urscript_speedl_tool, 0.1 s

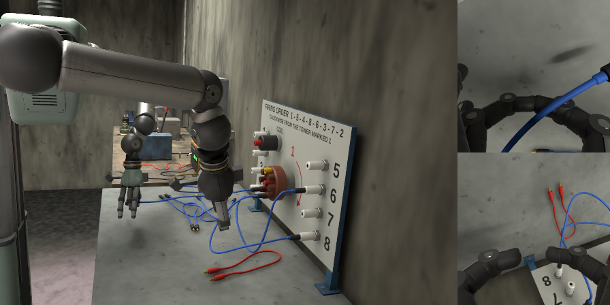R 0 344 809, 11 92 39, -26 -35 90, 24, tips 0 -22 129, 23 100 131, 0 20 130, -23 100 131. L -305 535 1284, 8 98 -20, 8 19 98, 0, tips 0 8 128, 23 -78 145, 0 -3 129, -23 -78 145. Base. Camera 602, 1 23 97, 100 -6 0

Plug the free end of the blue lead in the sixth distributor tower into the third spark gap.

speedl(in_tool([0.000, 0.000, 0.000, 0.00, 0.00, 0.00]), a=5) # right
rq_move(207) # right
set_thumb([0.000, 0.000, 0.000]) # right
set_index([0.000, 0.000, 0.000]) # right
set_middle([0.000, 0.000, 0.000]) # right
set_ring([0.000, 0.000, 0.000]) # right
speedl(in_tool([0.000, 0.000, 0.000, 0.00, 0.00, 0.00]), a=5) # left
rq_move(255) # left
set_thumb([0.000, 0.000, 0.000]) # left
set_index([0.000, 0.000, 0.000]) # left
set_middle([0.000, 0.000, 0.000]) # left
set_ring([0.000, 0.000, 0.000]) # left
set_base([0.000, 0.000, 0.00])
